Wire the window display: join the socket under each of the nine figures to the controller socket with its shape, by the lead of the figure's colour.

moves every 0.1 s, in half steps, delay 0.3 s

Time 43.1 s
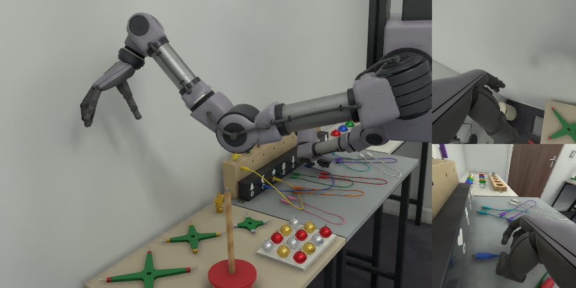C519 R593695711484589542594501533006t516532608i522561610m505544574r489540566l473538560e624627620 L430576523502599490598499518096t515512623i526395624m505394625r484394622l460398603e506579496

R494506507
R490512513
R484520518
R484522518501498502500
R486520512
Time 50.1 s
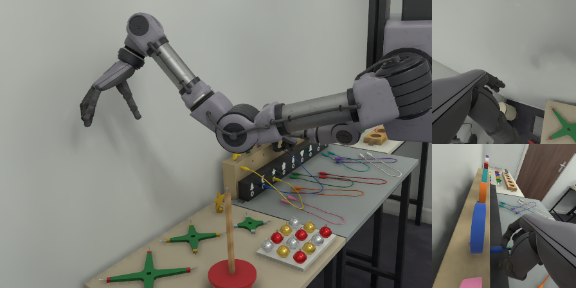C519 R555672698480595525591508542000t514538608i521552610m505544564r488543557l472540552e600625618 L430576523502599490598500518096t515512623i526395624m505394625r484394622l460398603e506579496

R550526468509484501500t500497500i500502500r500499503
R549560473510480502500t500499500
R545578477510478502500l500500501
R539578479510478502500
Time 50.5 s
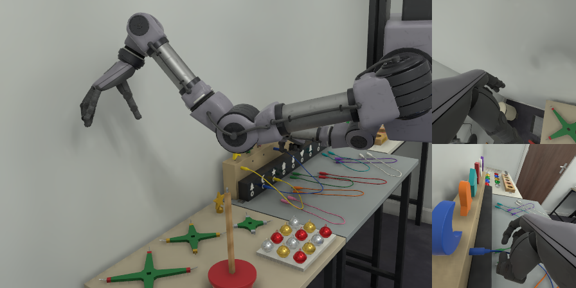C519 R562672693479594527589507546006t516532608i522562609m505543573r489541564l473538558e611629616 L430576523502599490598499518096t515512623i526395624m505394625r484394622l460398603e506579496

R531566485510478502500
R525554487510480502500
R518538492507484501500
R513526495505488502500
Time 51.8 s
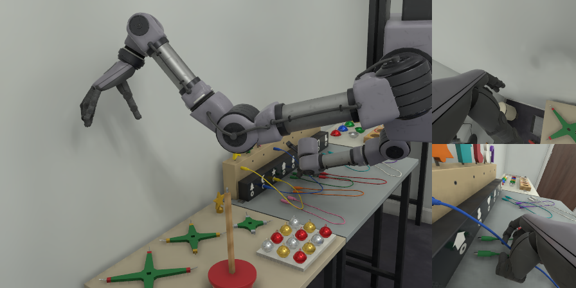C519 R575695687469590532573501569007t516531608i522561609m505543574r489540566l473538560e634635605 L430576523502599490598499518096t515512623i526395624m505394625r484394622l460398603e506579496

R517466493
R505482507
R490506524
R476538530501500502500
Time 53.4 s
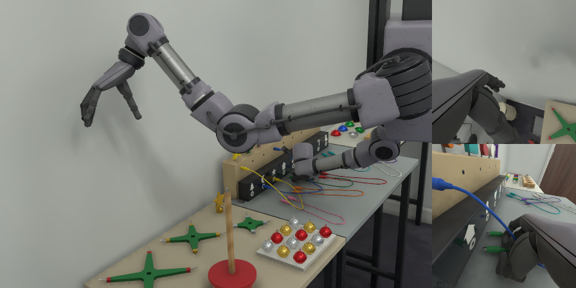C519 R570701690468589532573502569006t516532608i522561609m505543574r489540566l473538560e626635605 L430576523502599490598499518096t515512623i526395624m505394625r484394622l460398603e506579496

Rt500500501i500499500
R498504501t500503501i500495500
R496506502
Rt500503501i500495500
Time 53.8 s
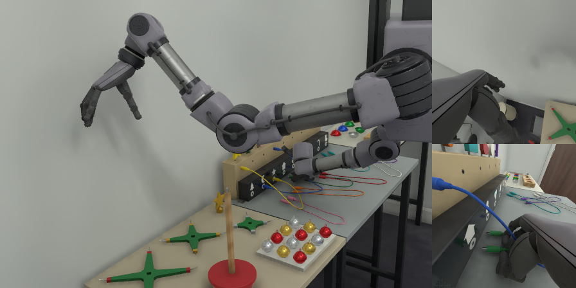C519 R570701690467589531573502569005t516532608i522561609m505543574r489540566l473538560e626635605 L430576523502599490598499518096t515512623i526395624m505394625r484394622l460398603e506579496

R500508500t499502501i499495500
Rt499502501i499495500
Rt499500500i500498499
Rt500503499i500496497m500500498r500501498l500500498
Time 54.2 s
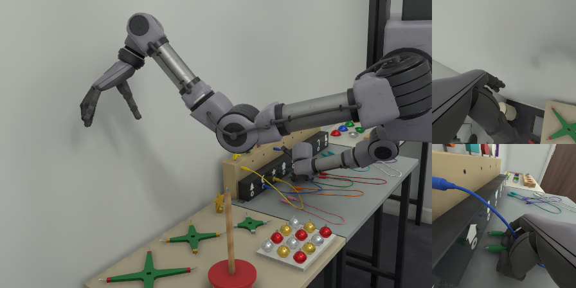C519 R569701690467589531573503569000t516535607i522557609m505543574r489540566l473538560e626635605 L430576523502599490598500518096t515512623i526395624m505394625r484394622l460398603e506579496

Rt501506498i500494496m500500497r500500497
Rt501508498i500493496m500500497l500500497
R504498500t501510497i499490494m500500497r500500497
R504488500t501510497m500500497r500500497l500500498
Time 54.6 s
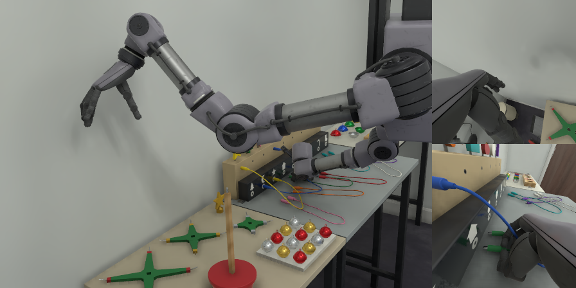C519 R569701690467589531572503569000t516536607i521554609m505543574r489540565l473538559e625635605 L430576523502599490598499518096t515512623i526395624m505394625r484394622l460398603e506579496

R501470497499502498500i499490494m500500497l500500498
R496452495497504499500t502506498i499493496m500500497r500500497l500500498
R491434493497508497500t502504499i500496498m500500497l500500498
R488420488494510496500i500495498m500500497r500501497l500501498
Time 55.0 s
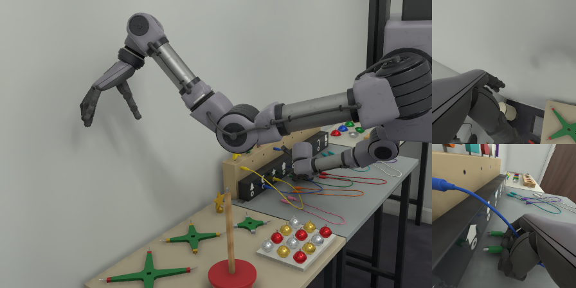C519 R570700690468589531573502569000t514538607i521552609m505544570r489540561l473538556e626635606 L430576523502599490598499518096t515512623i526395624m505394625r484394622l460398603e506579496

R481410480494510496500t502506498i499493496m500500497l500501498
R474408468494508496500t502508497i499492495r500501498l500501498
R461426449494508496500t502509496i499491494m500501498r500501499
R449448430494510496500t503510495i499490493r500501499l500501499
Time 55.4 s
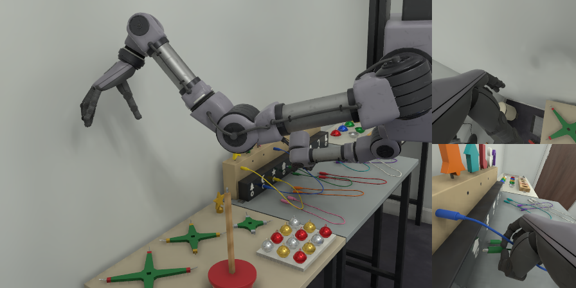C519 R568688688471591531576503565000t514538608i521552609m505544566r488540558l473538554e628634607 L430576523502599490598499518096t515512623i526395624m505394625r484394622l460398603e506579496

R442474418494510496500t503511495i499489493m500501499r500502499l500501499
R438490413494510496500
R440498412494510496500l500501499
R440500412494510496500t503508496i499492495
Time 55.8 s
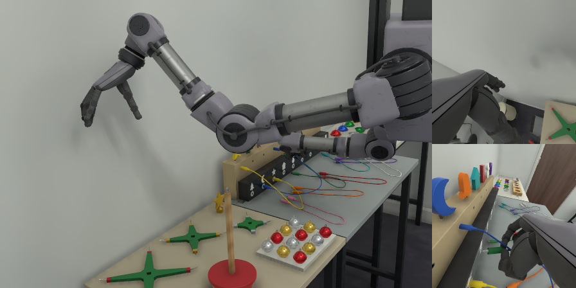C519 R561672678475592529580503560000t514538608i521552609m505544563r488542556l473539552e621636605 L430576523502599490598499518096t515512623i526395624m505394625r484394622l460398603e506579496

R438504413492510497500t503505498i500495497m500500501r500499502l500500501
R438510413492510497500t503504499i500496498m500499503l500499502
R441532425494510496500r500499502
R446556438494508496500t502504498
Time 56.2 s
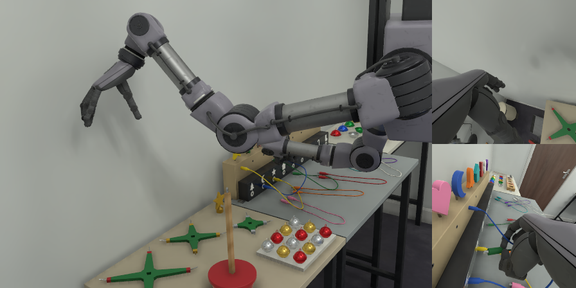C519 R549671660479594526584503554000t513538608i521551609m505545563r488543555l472540551e606638591 L430576523502599490598500518096t515512623i526395624m505394625r484394622l460398603e506579496

R460574462494508496500
R473578483494510496500r500500501
R481570495495510498500m500500501l500500501
R486556497495508498500r500499502
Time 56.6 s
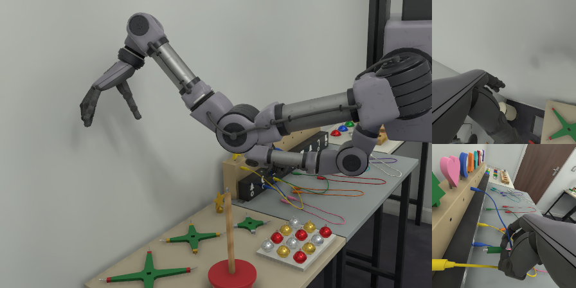C519 R537677644484596523588503548000t514538609i521552610m505544566r488542558l472539553e592635580 L430576523502599490598500518096t515512623i526395624m505394625r484394622l460398603e506579496

R490542498495506498500m500500502l500499502
R493528499496504500500
R496516500r500500501
R500508500498502501500r500501500
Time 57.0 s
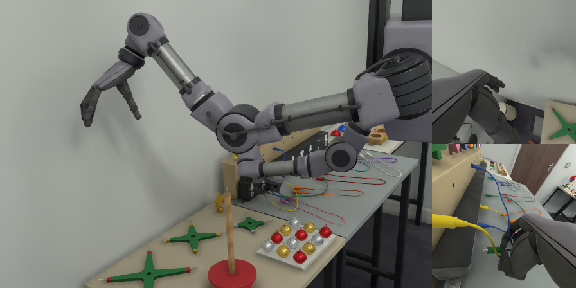C519 R533692642488597521591503542000t514538608i521552610m505544566r488542559l472539553e584632581 L430576523502599490598500518096t515512623i526395624m505394625r484394622l460398603e506579496

R500504500m500500499r500500499l500501499
hold
Rr500500499
hold
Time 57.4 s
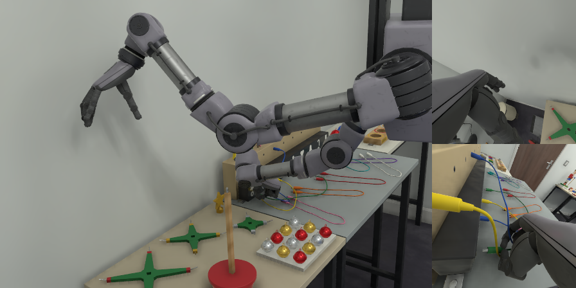C519 R532696641488598519592503540000t514538608i521552610m505544568r488541560l473538555e582630583 L430576523502599490598499518096t515512623i526395624m505394625r484394622l460398603e506579496

hold
R495502504500504500500
R490504506500506500500
R489502509
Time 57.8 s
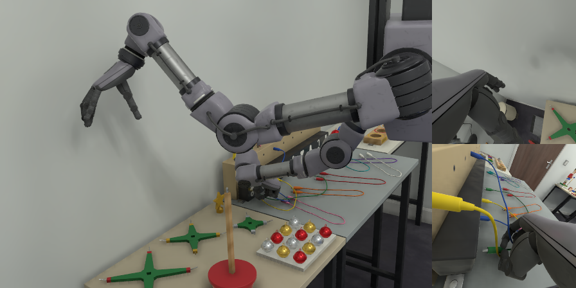C519 R532696641488598519592503540000t514538608i521552610m505544567r488542559l472539554e582630583 L430576523502599490598499518096t515512623i526395624m505394625r484394622l460398603e506579496

R490500508
R492500508
R492500506
R493496505
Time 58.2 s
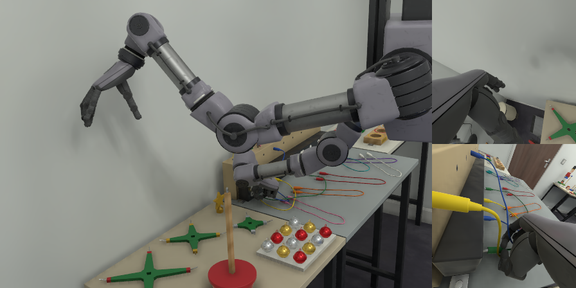C519 R530697643489598519593503537000t514538608i521552610m505544567r488542559l472539554e579628584 L430576523502599490598500518096t515512623i526395624m505394625r484394622l460398603e506579496

R493494505
R487494510t502505498i499494497m500500499r500500499l500500499
R476492516t502506497i499493496m500501498
R472490520t503507497
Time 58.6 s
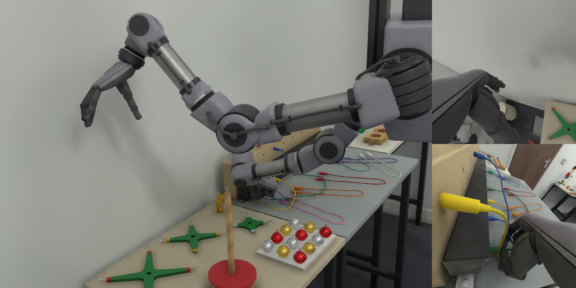C519 R529697644489598519593503537000t514538608i521552610m505544567r488542559l472539554e577627585 L430576523502599490598499518096t515512623i526395624m505394625r484394622l460398603e506579496

R470488521i499491495m500500499
R470488521t504507497i499490494
R471488519i499489493
R475488517t505507496i499488493
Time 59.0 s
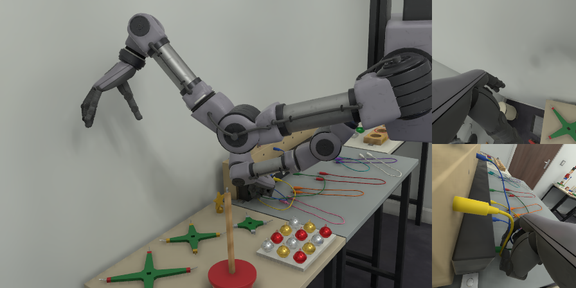C519 R527696645490598518593502537000t512539608i521553611m505545565r488542558l472539553e574624587 L431577523503599490598499518096t515512623i526395624m505394625r484394622l460398603e506579496

R478490516t505508496i499487492
R492494508
R506498498t505509495i499486491m500500499r500501499l500501499
R507500497
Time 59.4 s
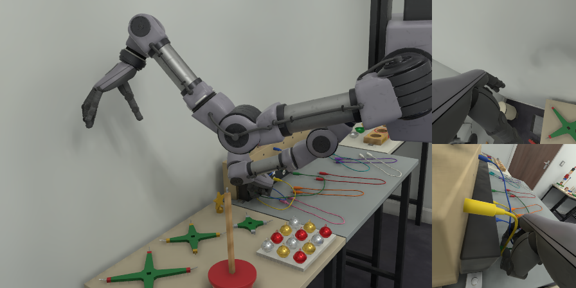C519 R526696645490598518593502536000t512541607i521554611m505544565r488542558l472539553e571622589 L431577523503599490598499518096t515512623i526395624m505394625r484394622l460398603e506579496

hold
Rt504509495i499488492m500501499r500500499l500500499
Rt504510495i499487492
R503500497t505511494i499487491
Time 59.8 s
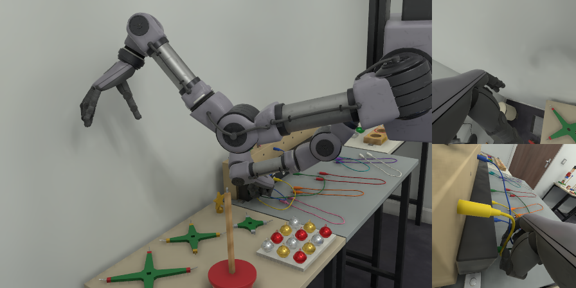C519 R527696645489597519593504537000t513540608i521553611m505544564r488543557l472540552e575625587 L430576523502599490598499518096t515512623i526395624m505394625r484394622l460398603e506579496

R505500496t504506496i499492494m500499502r500499502l500499501
R508500492t503498499i500502497m500499506r500498506l501498505
R515498485t502493501i501508499m500498508r500498508l500499506
R524494479t502493500i501510500m500499508r500498507l500500506
R531480476503498501500r500500504l500499504
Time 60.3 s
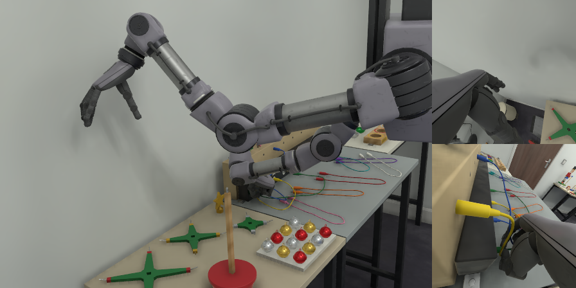C519 R527696645489598519593503537000t513539608i521552610m505544565r488542557l472539552e575626587 L430576523502599490598500518096t515512623i526395624m505394625r484394622l460398603e506579496

R534462477503494501500t500497500r500500502
R531436487505492502500
R528414506505490502500
R533414532506488504500i500499500
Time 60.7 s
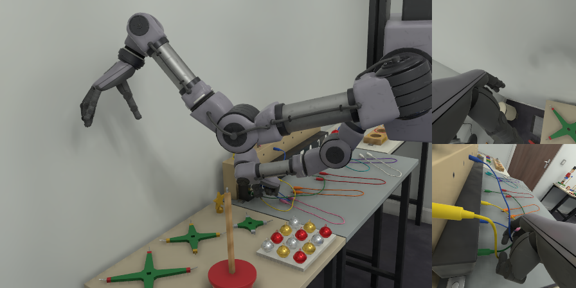C519 R532693641488597520592503538006t516531608i522562609m505543573r489540565l473538559e581630583 L430576523502599490598499518096t515512623i526395624m505394625r484394622l460398603e506579496

R545428557506488504500t500501500
R559456575507488501500
R565480583507488501500
R568494586508488503500
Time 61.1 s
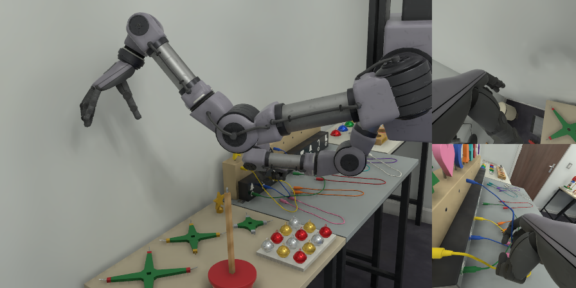C519 R539677644484596522589505545007t515531609i522562609m505543574r489540566l473537559e592635579 L430576523502599490598499518096t515512623i526395624m505394625r484394622l460398603e506579496

R572498589506488504500
R572500589505490502500
R569500588505490502500
R567500587508488503500
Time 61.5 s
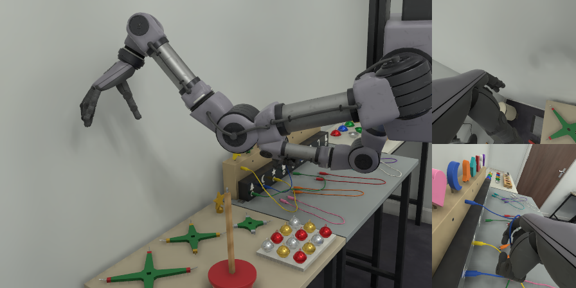C519 R552673661480595525585504553006t516531609i522561609m505543574r489540566l473537559e606638590 L430576523502599490598499518096t515512623i526395624m505394625r484394622l460398603e506579496

R568502584508488503500
R568516584506488504500
R563534578506488504500
R547556556506488504500
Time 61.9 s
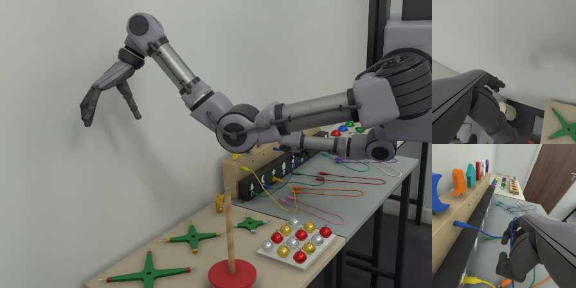C519 R566673679476593527580503560006t516532609i522561609m505543574r489540566l473537559e624635605 L430576523502599490598499518096t515512623i526395624m505394625r484394622l460398603e506579496

R531574533506490504500
R515574515506490504500
R508564508505490502500
R506546504505492502500
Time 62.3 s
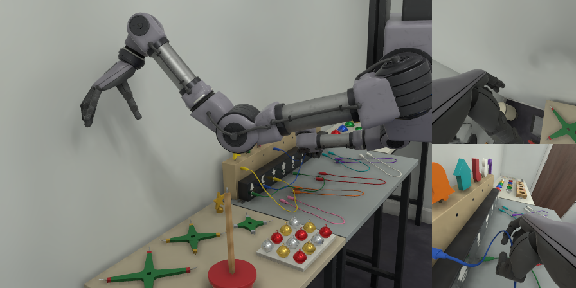C519 R577681694471592528575503566006t516532609i522561609m505543574r489540566l473537559e638629615 L430576523502599490598499518096t515512623i526395624m505394625r484394622l460398603e506579496

R503532503505494502500
R503520501503496501500
R500512500
R500504500500498500500
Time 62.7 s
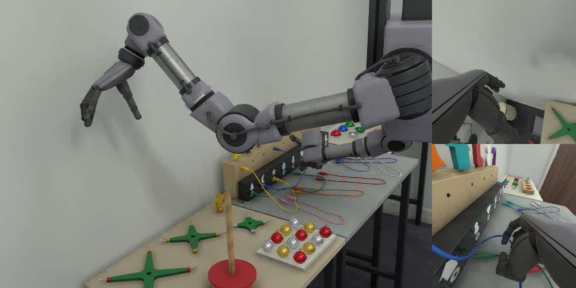C519 R579693696468590530570502571006t516532609i522561609m505543574r489540566l473537559e638631612 L430576523502599490598499518096t515512623i526395624m505394625r484394622l460398603e506579496

hold
hold
hold
R504490498t500501500i500498500
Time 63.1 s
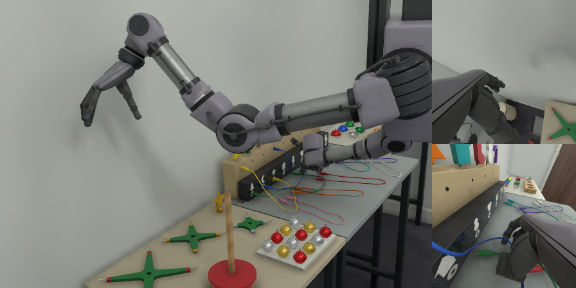C519 R579695696467590530569501572006t516532609i522561609m505543574r489540566l473537559e637631611 L430576523502599490598499518096t515512623i526395624m505394625r484394622l460398603e506579496

R509478496t500504500i500495500
R515468494501500502500
R513466495t500504500i500495500
R500474504t500503500i500495500
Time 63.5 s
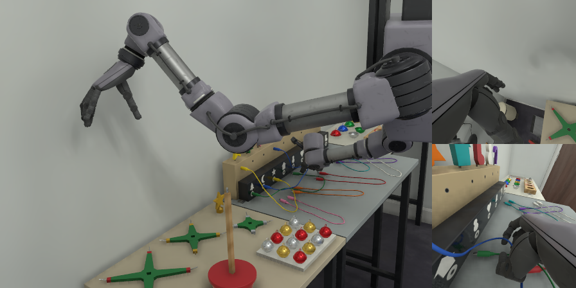C519 R580694696467590530569501573005t516532609i522560610m505543574r489540566l473537559e638631611 L430576523502599490598500518096t515512623i526395624m505394625r484394622l460398603e506579496

R481494517t500503500i500495500
R466526523t500503500i500495500
R466554516t500504499i500495499
R474552506t500504500i500495499
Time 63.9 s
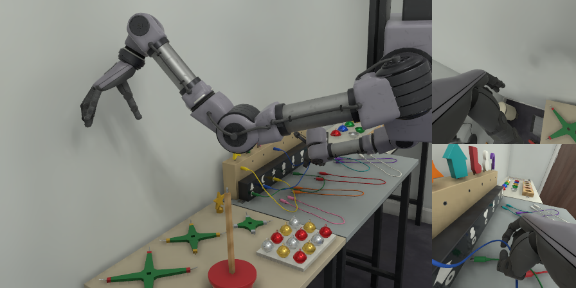C519 R581688696466589530569502572000t516537609i521554610m505543574r489540566l473537559e644629613 L430576523502599490598499518096t515512623i526395624m505394625r484394622l460398603e506579496

R486532502t500505500
R493518505
R497514503t501506499
Rt501507499
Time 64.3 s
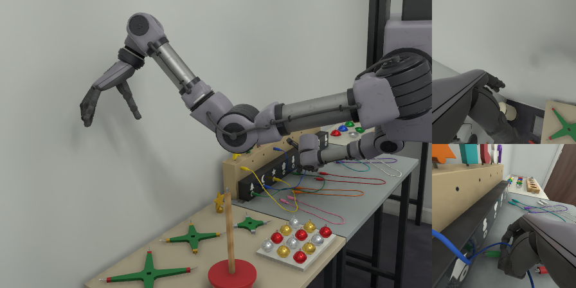C519 R575697699466589530569502573000t515539609i521549610m505543574r489540566l473537559e632632612 L430576523502599490598500518096t515512623i526395624m505394625r484394622l460398603e506579496

R503508497
Rt501501499i500498498
Rt501504497i500495496r500500499l500500499
Rt501506496i499492495m500500497r500500497l500500498
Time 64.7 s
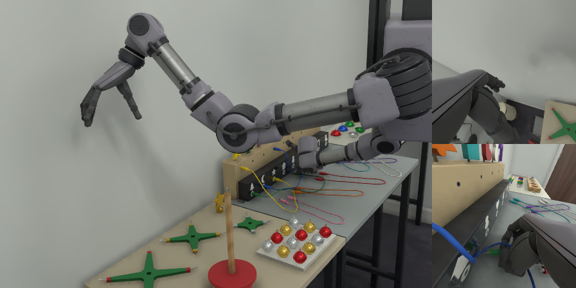C519 R574698699466589530569501573000t515542610i521551611m505543574r489540566l473537559e629632612 L430576523502599490598499518096t515512623i526395624m505394625r484394622l460398603e506579496

Rt501508496i499491495l500500497
Rm500500497r500500497
Rm500500497r500500497l500500498
R499506498t502505497i500495496m500500499r500500499
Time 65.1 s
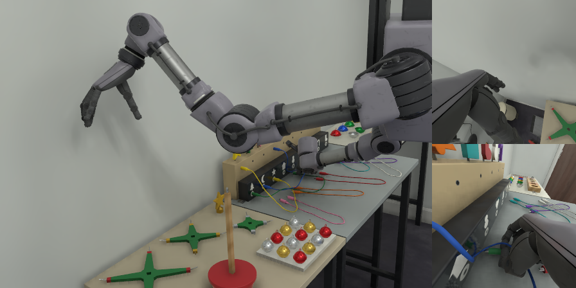C519 R575699699466589530569501573000t515542608i521550609m505543572r489540564l473537558e630632612 L430576523502599490598499518096t515512623i526395624m505394625r484394622l460398603e506579496

R499512498t501498499i500502499m500500502r500500502l500500501
R499516498t501492500i501509500m500500505r500500504l500500503
R499516498t501491501i501510501r500500504l500500504
Rt500492502i501511503
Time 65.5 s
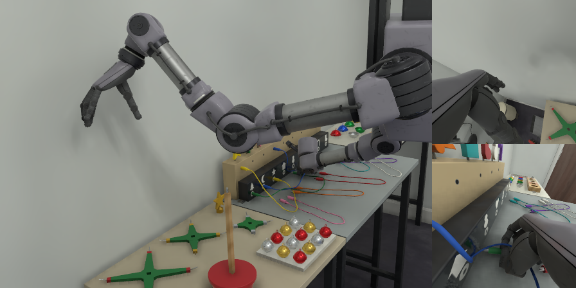C519 R575699699466589530569501573000t514542608i521550609m505543569r489540561l473537556e630632611 L430576523502599490598499518096t515512623i526395624m505394625r484394622l460398603e506579496

R499508498t499492503i500505501
Rt500496502i500501500
Rt500496502
Ri500499500
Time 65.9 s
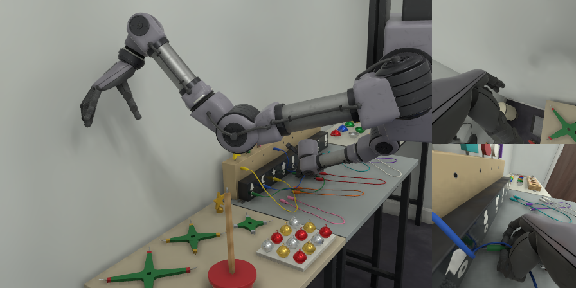C519 R575701699466589530569502573002t516535607i522561610m505543574r489540566l473537560e628633611 L430576523502599490598499518096t515512623i526395624m505394625r484394622l460398603e506579496

Rt499496502
R506492498500494500500t499493502i500503500
R511480495500484500500t499492502
R519470505500474500500t499496501
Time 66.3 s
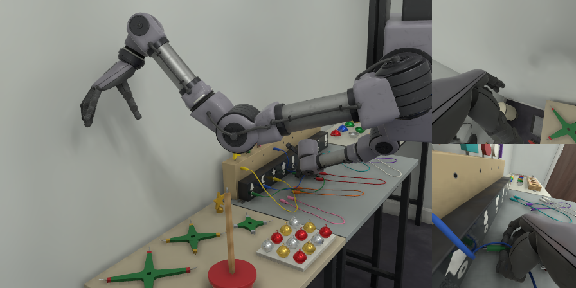C519 R575701699466589530569502573004t516533607i522561610m505543574r489540566l473537560e628633611 L430576523502599490598499518096t515512623i526395624m505394625r484394622l460398603e506579496

R521470519500466500500t500501499
R516482528500462500500
R506498524500460500500
R498512516500460500500t500501500
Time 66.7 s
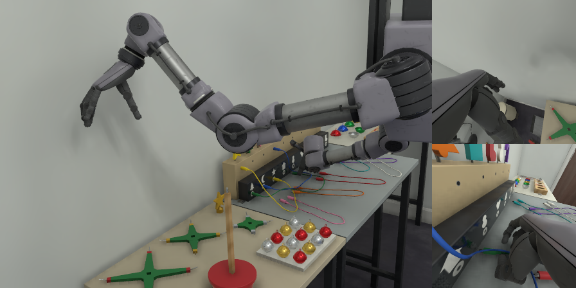C519 R577697699463589525559502581012t515527609i522563610m505543574r489540566l473537560e636631612 L430576523502599490598499518096t515512623i526395624m505394625r484394622l460398603e506579496

R491520510501462502500
R488520503501462502500
R487514495500464500500
R486510488500474500500
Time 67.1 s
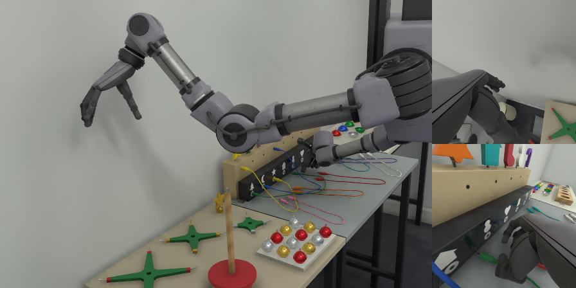C519 R578697703457589514534502594010t515529608i522564610m505543574r489540566l473537560e643627617 L430576523502599490598499518096t515512623i526395624m505394625r484394622l460398603e506579496

R488510486
R490510487
R494510490
R497508493
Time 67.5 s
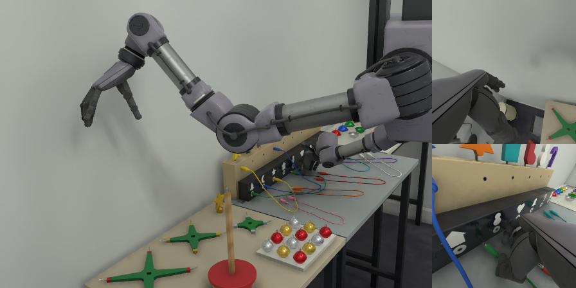C519 R575700702455589505513501599009t515530608i522564610m505543574r489540566l473537560e644626618 L430576523502599490598499518096t515512623i526395624m505394625r484394622l460398603e506579496

hold
Rt499497502
Rt499496503
hold
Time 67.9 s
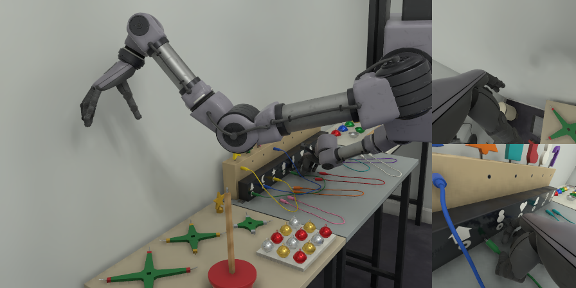C519 R574701700455589505513501599007t516531607i522564610m505543574r489540566l473537560e643627617 L430576523502599490598499518096t515512623i526395624m505394625r484394622l460398603e506579496

Rt498495503
Rt498495503
hold
Rt498495504
Rt497494504
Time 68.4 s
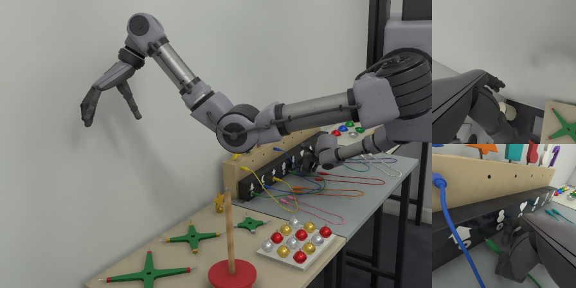C519 R574701700455589505513501599008t516531607i522564610m505543574r489540566l473537560e643627617 L430576523502599490598499518096t515512623i526395624m505394625r484394622l460398603e506579496

R492506492
R485508489
R485508489t498494504
hold
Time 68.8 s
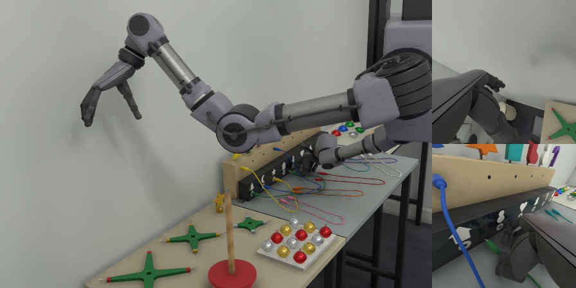C519 R574700700455589505513501599008t516530608i522564610m505543574r489540566l473537560e643627617 L430576524502599490598499518096t515512623i526395624m505394625r484394622l460398603e506579496

R495508493t500493504
hold
R495508493t501493504
Rt501492504
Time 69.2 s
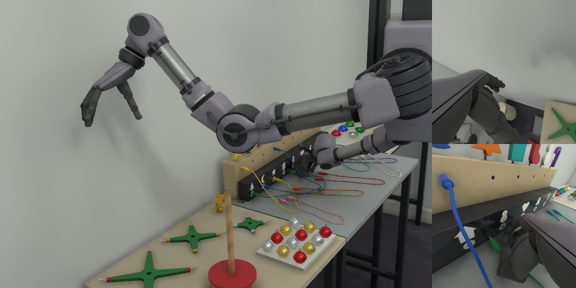C519 R572700700455589504513501599008t514531608i522564610m505543574r489540566l473537560e642627617 L430576524502599490598499518096t515512623i526395624m505394625r484394622l460398603e506579496

Rt501497502i499497500
R496510495t501498501i500495500
hold
R496510495i500495500
